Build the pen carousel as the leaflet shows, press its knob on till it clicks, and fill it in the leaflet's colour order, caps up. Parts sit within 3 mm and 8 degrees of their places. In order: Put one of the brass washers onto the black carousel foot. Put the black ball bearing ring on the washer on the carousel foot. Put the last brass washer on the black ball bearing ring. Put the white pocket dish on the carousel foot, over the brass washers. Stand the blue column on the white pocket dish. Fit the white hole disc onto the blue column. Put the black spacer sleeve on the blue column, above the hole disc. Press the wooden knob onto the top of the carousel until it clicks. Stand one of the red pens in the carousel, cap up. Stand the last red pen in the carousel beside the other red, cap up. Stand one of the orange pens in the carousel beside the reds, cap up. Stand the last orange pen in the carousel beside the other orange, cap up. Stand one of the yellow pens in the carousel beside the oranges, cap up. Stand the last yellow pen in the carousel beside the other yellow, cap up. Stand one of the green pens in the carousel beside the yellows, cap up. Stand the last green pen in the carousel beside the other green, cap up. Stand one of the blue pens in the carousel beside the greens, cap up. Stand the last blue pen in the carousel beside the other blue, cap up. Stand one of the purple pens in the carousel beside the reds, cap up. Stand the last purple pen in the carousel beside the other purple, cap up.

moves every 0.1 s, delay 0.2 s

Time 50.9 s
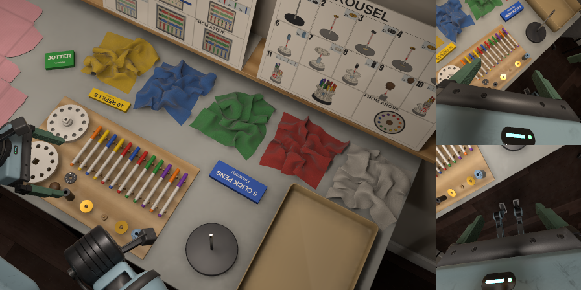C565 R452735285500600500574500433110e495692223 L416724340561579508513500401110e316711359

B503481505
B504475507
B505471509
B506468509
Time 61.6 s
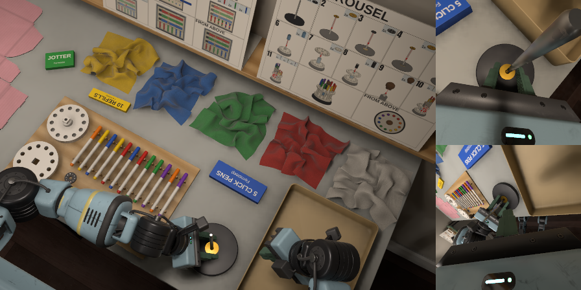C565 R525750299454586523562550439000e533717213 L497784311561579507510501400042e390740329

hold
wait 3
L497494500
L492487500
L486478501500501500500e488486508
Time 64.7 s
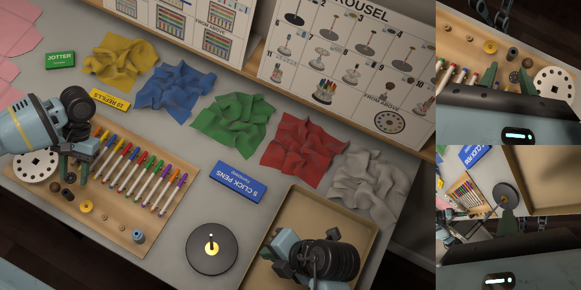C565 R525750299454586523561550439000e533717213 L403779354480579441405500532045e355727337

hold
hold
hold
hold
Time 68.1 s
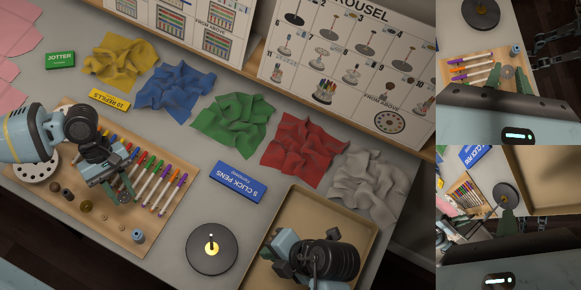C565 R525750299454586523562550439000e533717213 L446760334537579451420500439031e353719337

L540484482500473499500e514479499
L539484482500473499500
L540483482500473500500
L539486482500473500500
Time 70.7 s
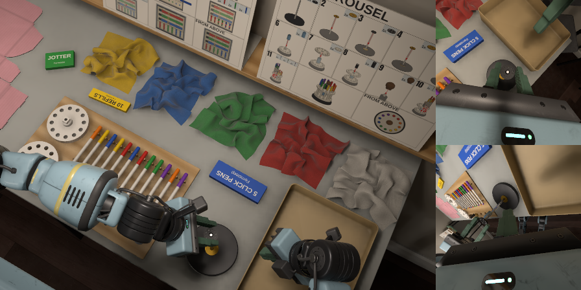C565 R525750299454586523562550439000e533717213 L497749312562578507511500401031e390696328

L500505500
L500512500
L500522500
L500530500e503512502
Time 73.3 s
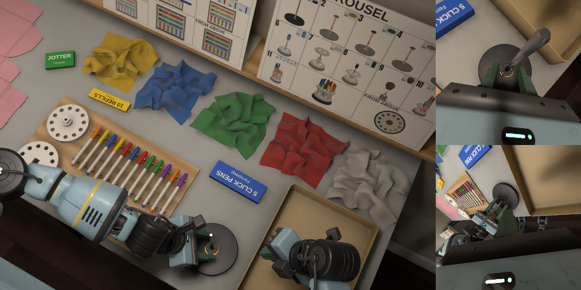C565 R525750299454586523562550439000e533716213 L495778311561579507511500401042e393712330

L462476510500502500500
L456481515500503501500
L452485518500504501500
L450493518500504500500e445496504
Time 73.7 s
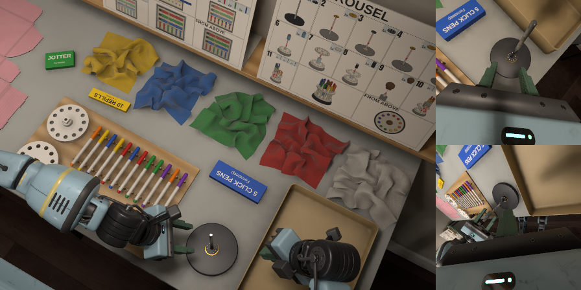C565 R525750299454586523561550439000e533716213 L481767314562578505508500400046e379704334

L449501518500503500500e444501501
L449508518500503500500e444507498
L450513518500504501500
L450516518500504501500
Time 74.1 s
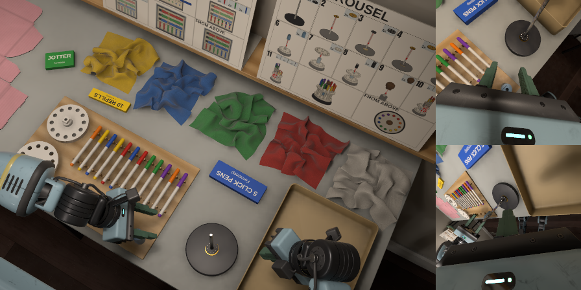C565 R525750299454586523562550439000e533716213 L459765322562578503504500400046e355703336

L450517518499503500500
L450517518499503500500
L451516517500504501500
L455515516500503501500
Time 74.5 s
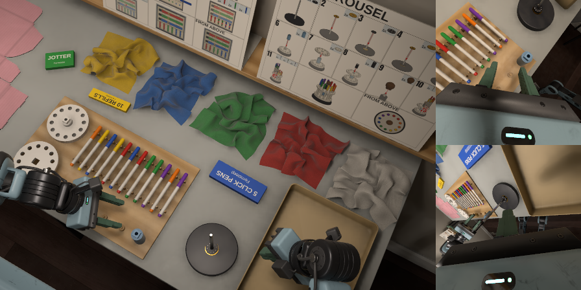C565 R525750299454586523562550439000e533716213 L437772330562578499498500400046e331709332

L461513514500503500500
L473509510
L484506506
L493502503
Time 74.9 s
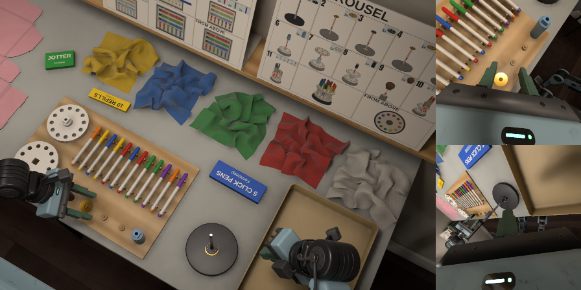C565 R525750299454586523562550439000e533716213 L418778336562579496494500400046e312716323

hold
hold
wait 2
L501508502e504497504
L501515504
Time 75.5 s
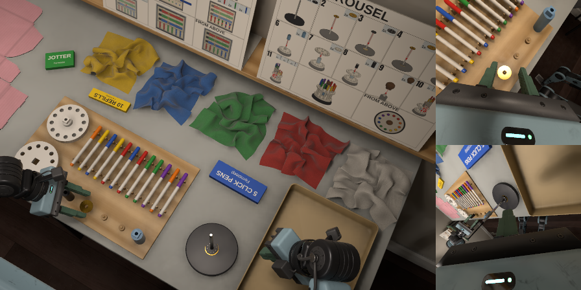C565 R525750299454586523562550439000e533716213 L415779337562579496494500400046e309718321

L501514503
L500511501
L500507500
hold
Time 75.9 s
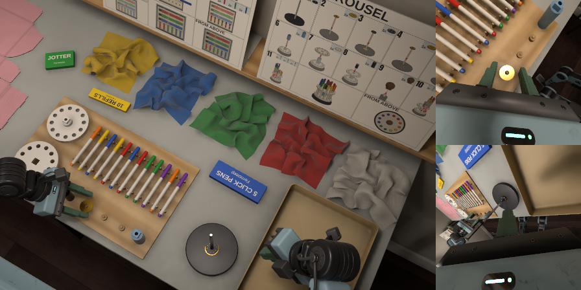C565 R525750299454586523562550439000e533716213 L416783338562579496494500400046e311717322

hold
L500499500500501500481
hold
L500500501500500500500
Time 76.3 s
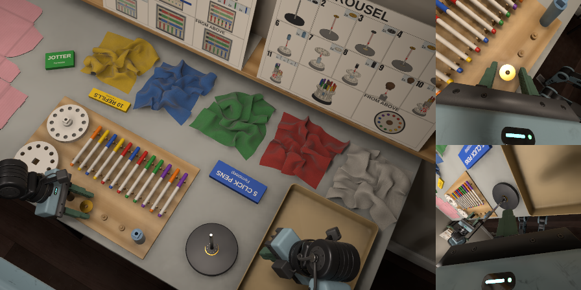C565 R525750299454586523562550439000e533716213 L416785338561579496494500400046e311718323

hold
L500500500
hold
L500500500500500500490
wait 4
L500494500
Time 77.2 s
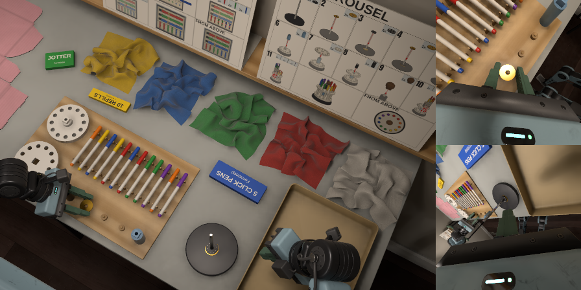C565 R525750299454586523562550439000e533716213 L416785338561579496493500400034e311718323

L501487499
L508479497500499500500
L518475494
L532476490500498500500
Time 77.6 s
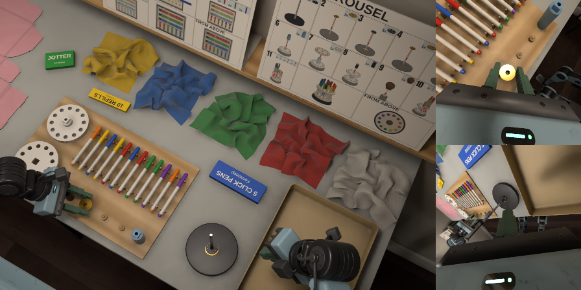C565 R525750299454586523562550439000e533716213 L416781338562579496493500400034e311717322

L542477486500497500500e536481519
L546478484500497500500
L546478485501497500500
L546478485500497500500
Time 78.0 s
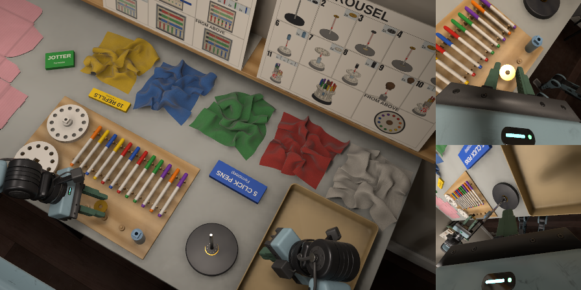C565 R525750299454586523562550439000e533716213 L431770333562579498497500400034e320712328

L546477485500497500500e549478510
L546478484500497500500
L546478484500497499500
L546478485500497499500
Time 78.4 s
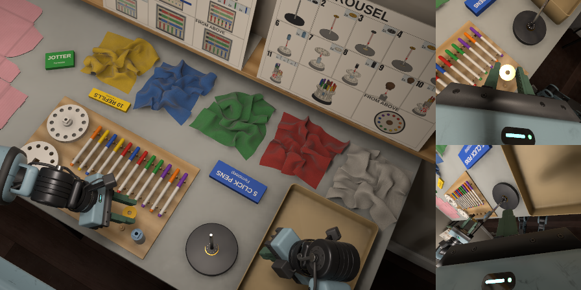C565 R525750299454586523562550439000e533716213 L451761327561579501501500400034e341703334

L546478485501497500500e548481496
L546478485500497500500e549480492
L546479485500497500500
L547484484500497499500
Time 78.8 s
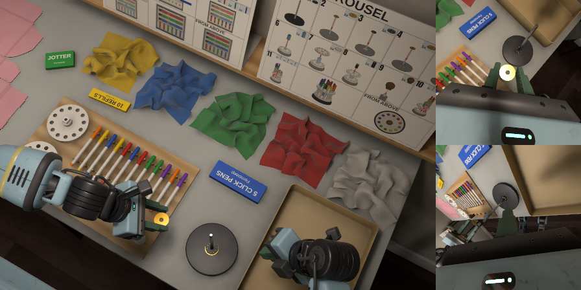C565 R525750299454586523562550439000e533716213 L472751320561579504506500400034e362695334

L546491484
L539498487500498500500e538497487
L529502491
L515502495
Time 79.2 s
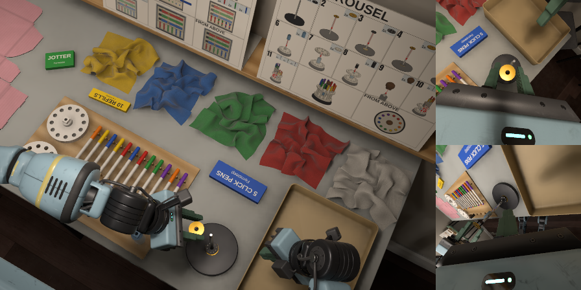C565 R525750299454586523562550439000e533716213 L492745313561579505509500400034e382691329

hold
hold
hold
hold
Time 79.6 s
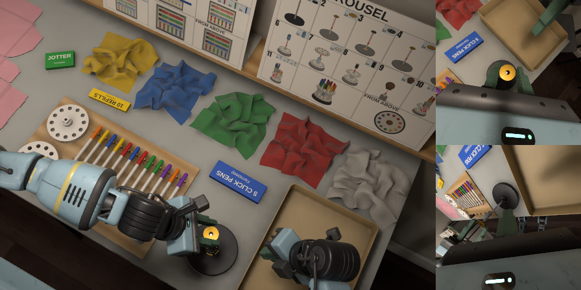C565 R525750299454586523562550439000e533716213 L497746311561579506510500401034e391691326

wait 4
L500502500
L500505501
L500506501
L500506500
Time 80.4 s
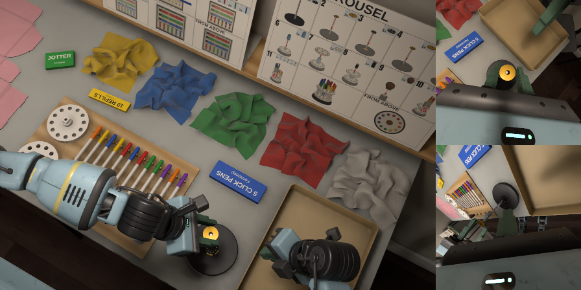C565 R525750299454586523562550439000e533716213 L497746311561579506510500401034e390691326

L500506500
L500506500
hold
hold
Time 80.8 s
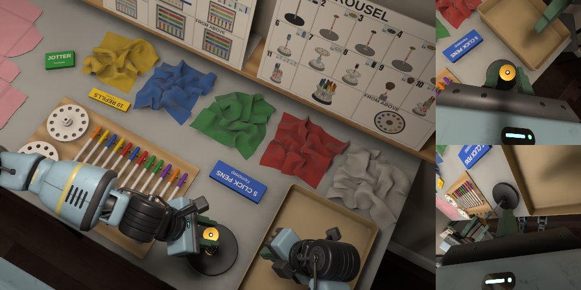C565 R525750299454586523562550439000e533716213 L497749312561579506510500401034e391693327

hold
L499507500
L499516500
L499529500e504511502
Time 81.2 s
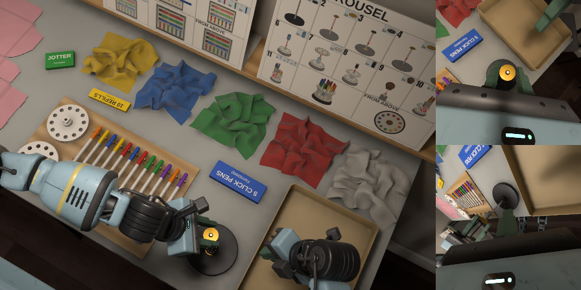C565 R525750299454586523562550439000e533716213 L497750312561579506510500401034e391693327

L499538500e506515502
L500543499500500500500e508520502
L500544499e508523502
L499540499e506521502
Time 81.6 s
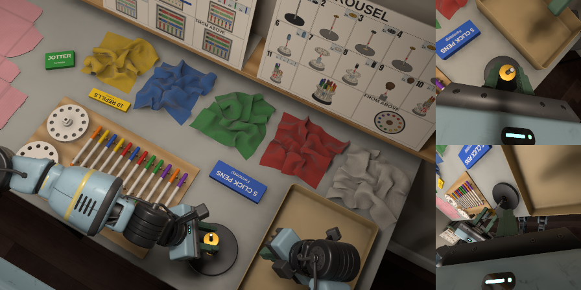C565 R525750299454586523562550439000e533716213 L497763312561579506510500401034e392698328

L499534499e505520501
L499523499e505514500
L499514499
L499506499
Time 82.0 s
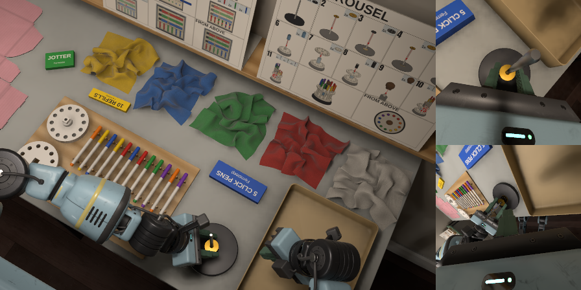C565 R525750299454586523562550439000e533716213 L497779312561579507510500401034e395707328

hold
hold
L499501499500500500510
L499501499500500500508
hold
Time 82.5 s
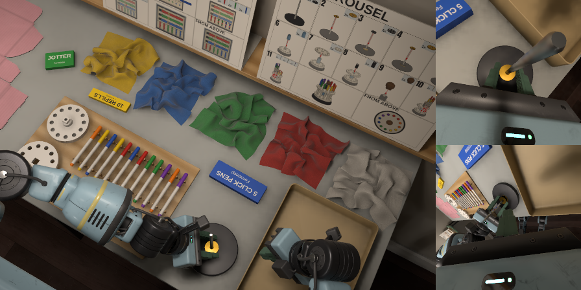C565 R525750299454586523562550439000e533716213 L497782312561579507510500401034e396709329

hold
hold
hold
L497494500
L493488500
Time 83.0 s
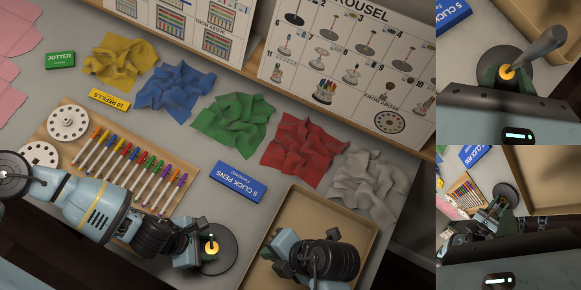C565 R525750299454586523562550439000e533716213 L497782312561579507510500401042e396710329

L487480501
L481475503500499500486
L475478511500496500500e473481507
L470486520500494501500
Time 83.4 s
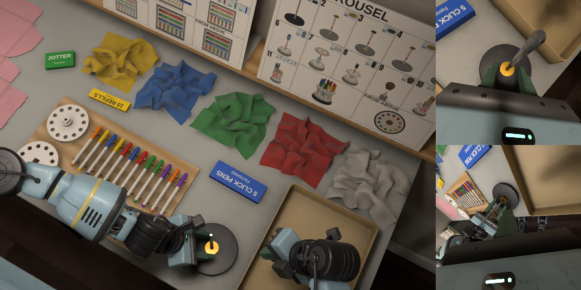C565 R525750299454586523562550439000e533716213 L494777312561579507510500401042e392707330

L465494530500491500500
L461501536500489500500
L459502538500488500500e459499507
L459501538500488500500
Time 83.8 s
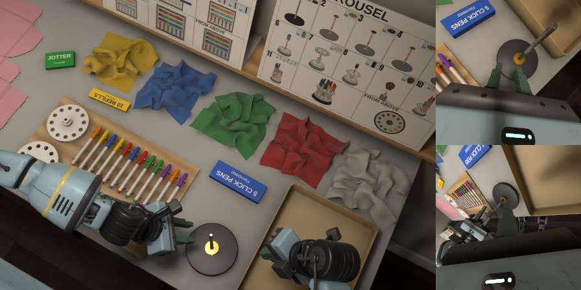C565 R525750299454586523561550439000e533716213 L481770320561579512519500402028e379701333

L460501538500488500500
L460502539500488501500
L460502538500488501500e462502499
L459501539500488500500e463500496
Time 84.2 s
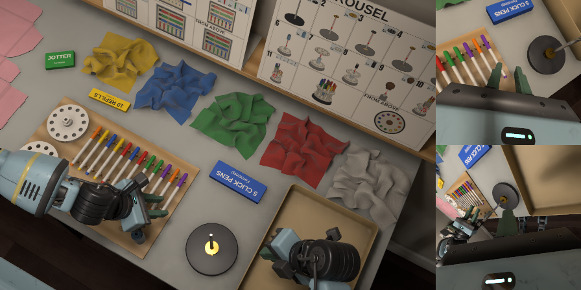C565 R525750299454586523562550439000e533716213 L463771336558578523537500407028e360703336

L459502539500488500500
L459502538500488500500
L460500539500488500500
L459502539500488501500e472505493
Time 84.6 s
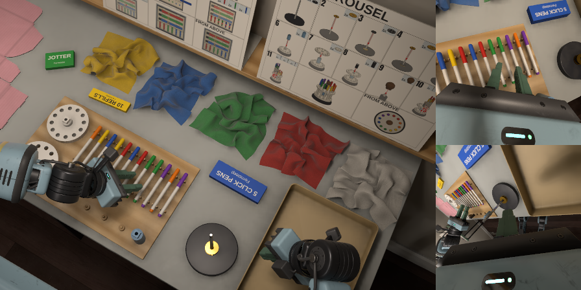C565 R525751299454586523561550439000e533717213 L445772353552579532553500415028e344704335

L459502539500488501500
L460502538501488500500e475511492
L459504537500488500500
L459501539500488500500
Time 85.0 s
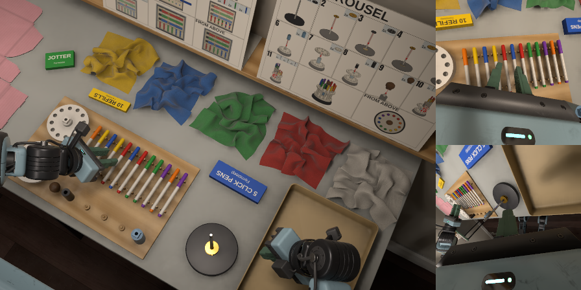C565 R525750299454586523562550439000e533715212 L427772370546579541567500426028e330707332

L460500539500488500500
L461502537500489500500
L464502534501489500500
L469501529501491501500
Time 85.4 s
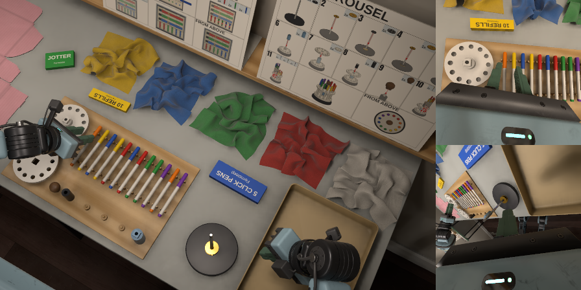C565 R525750299454586523562550439000e533716213 L409773386538579548579500439028e321712328

L478500520500494501500e498499498
L487500512500496500500e499496498
L495500506e500498500
hold
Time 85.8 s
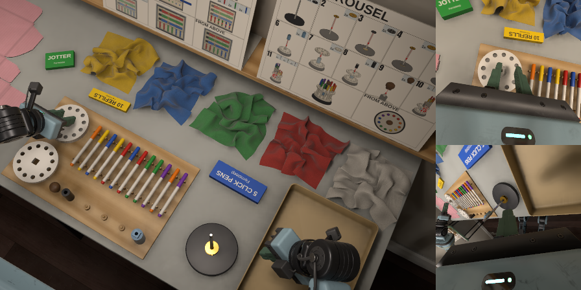C565 R525750299454586523562550439000e533716213 L395774398531579553586500450028e317713326

hold
hold
hold
L499507500
L498514501
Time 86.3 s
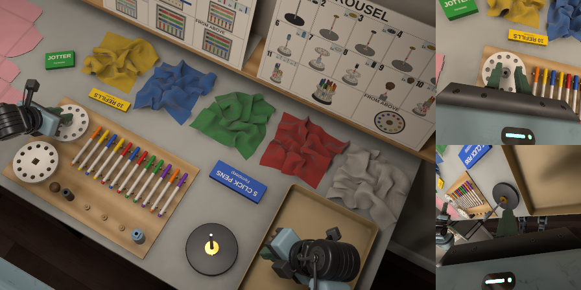C565 R525750299454586523562550439000e533716213 L394774400530579554587500451028e317713326

L499515501
L500511500
hold
L500502500
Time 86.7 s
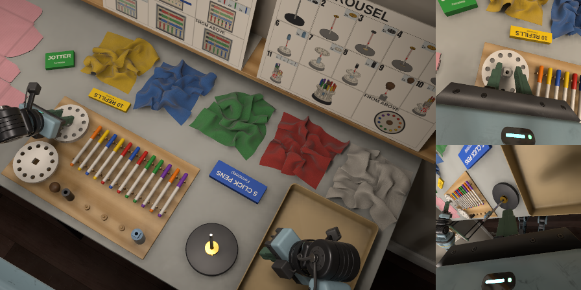C565 R525750299454586523562550439000e533716213 L393778400530579554587500451028e318714327

L500500500
L500500500500500500480
hold
hold
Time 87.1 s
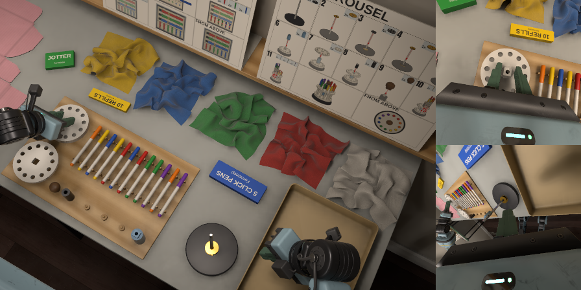C565 R525750299454586523562550439000e533716213 L393780400530579554587500451028e318714327

hold
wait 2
L500493500
L501485499
L506475495
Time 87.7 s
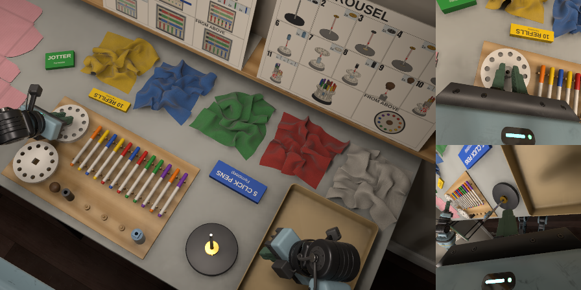C565 R525750299454586523562550439000e533716213 L393780400530579554587500451015e318714327

L512467489
L521462482
L527461476e509485503
L531463474e514482505
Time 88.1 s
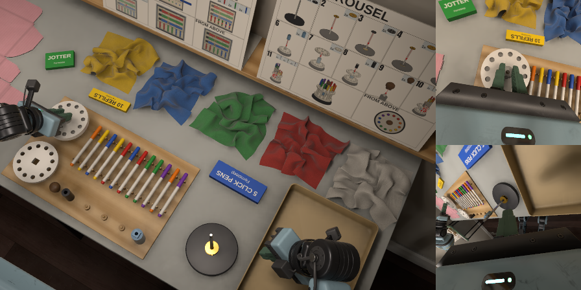C565 R525750299454586523562550439000e533716213 L396770397530579554587500451015e317712326

L532465473e517483506
L533470471500499500500e521483507
L535475470e523483507
L537481468e526483507
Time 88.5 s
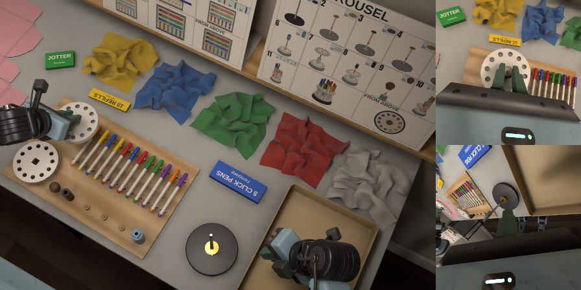C565 R525750299454586523562550439000e533716213 L409754386530579554587500451015e322705328

L539486466e531483507
L541491465e535484507
L541493465e539485506
L542494464e542485504
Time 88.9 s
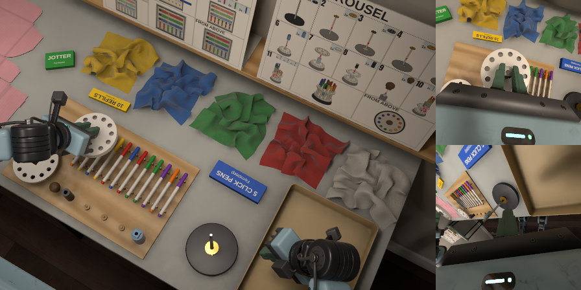C565 R525750299454586523562550439000e533716213 L425745373530579554588500452015e334698331

L542495464e544484501
L542495464e546484498
L542494464
L542494463
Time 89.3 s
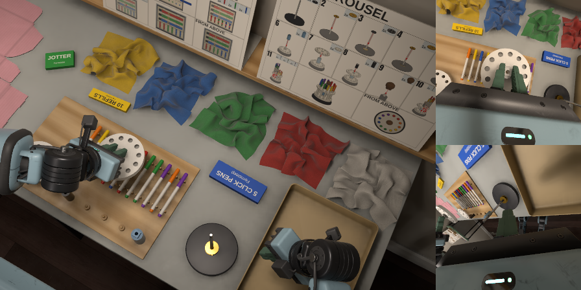C565 R525750299454586523562550439000e533716213 L444742357529579554588500452015e352691333

L542494464
L541494464e548491487
L541495464e548490483
L542494463e548492480
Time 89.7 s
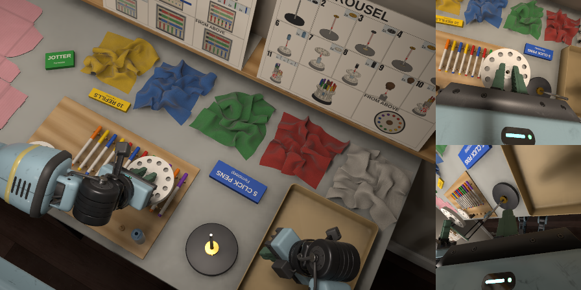C565 R525750299454586523562550439000e533716213 L462740342529579554588500452015e372687330

L542495464e547496478
L542498464e547499475
L540500465501500499500
L533502471
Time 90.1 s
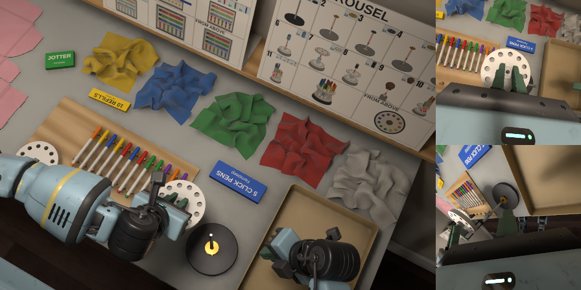C565 R525750299454586523562550439000e533716213 L481738326529579554588500452015e393683322

L524504479
L513503489
hold
hold
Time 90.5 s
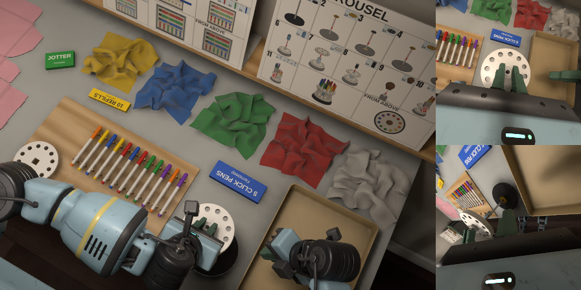C565 R525750299454586523562550439000e533716213 L495739313529579554588500452015e409685312

hold
hold
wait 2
L500502500500499500500
L499504500
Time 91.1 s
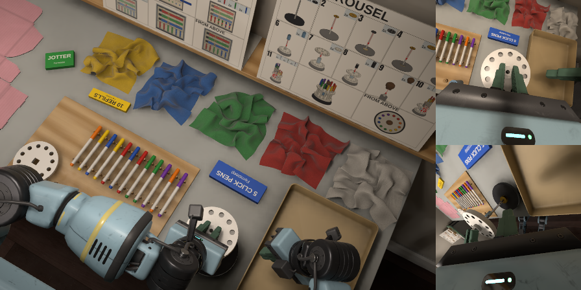C565 R525750299454586523562550439000e533716213 L496739312530579554588500452015e410686312

L499506500
L500506500
L500506500
L500505500
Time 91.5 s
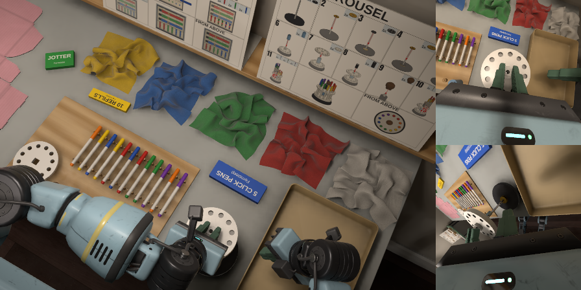C565 R525750299454586523562550439000e533716213 L496740313529579555588500453015e410686312

L500503500
hold
hold
L500507500e501500499
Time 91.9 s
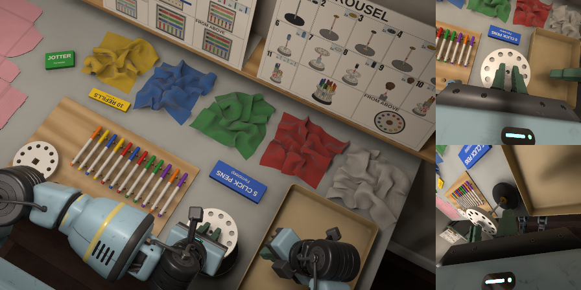C565 R525750299454586523562550439000e533716213 L496743313529579555588500453015e410688312

L500516500e502504500
L500527499e505512502
L500537499e506517503
L500542500e507521503
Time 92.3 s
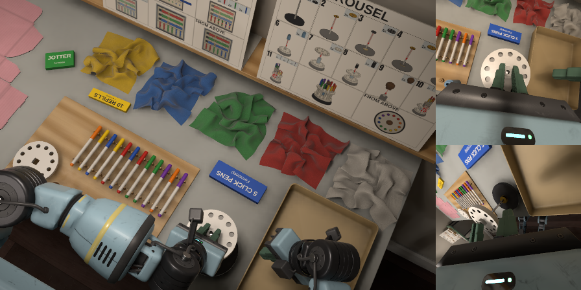C565 R525750299454586523562550439000e533716213 L496746313529579555588500453015e411688312

L500542499e507521502
L500537499e507520501
L500531499e506517500
L500523499499500500500
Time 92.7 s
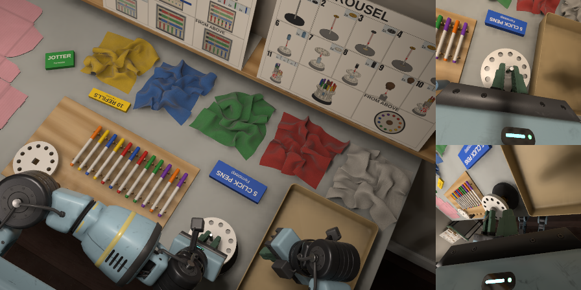C565 R525750299454586523562550439000e533716213 L496763313529578555588500453015e414697313

L500513499
L500505499
hold
hold
